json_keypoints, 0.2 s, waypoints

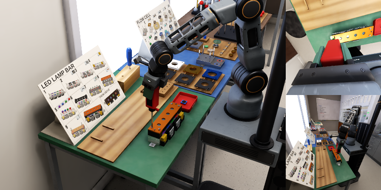R 380 234 254, 22 -2 -98, -6 -100 0, 42. Base. Camera -155 1264 1029, 40 -72 -56, -87 -48 0
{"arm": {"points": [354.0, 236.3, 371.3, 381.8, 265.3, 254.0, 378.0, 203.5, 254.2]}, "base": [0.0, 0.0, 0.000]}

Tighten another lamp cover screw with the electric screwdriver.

{"arm": {"points": [354.4, 236.1, 363.5, 381.6, 260.2, 246.2, 378.4, 208.4, 246.3]}, "base": [0.2, 0.0, 0.000]}
